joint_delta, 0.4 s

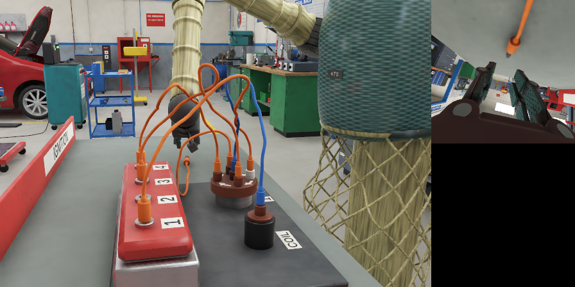R joints 116 6 28 98 -58 -90 -1, 636 -200 86, -40 -73 -55, 88 -48 1, 40. Torso joints 720. Base. Camera 1171 864 384, -50 -83 -25, -86 52 0

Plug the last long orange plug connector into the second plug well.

R496498498498498505501500 B500500500
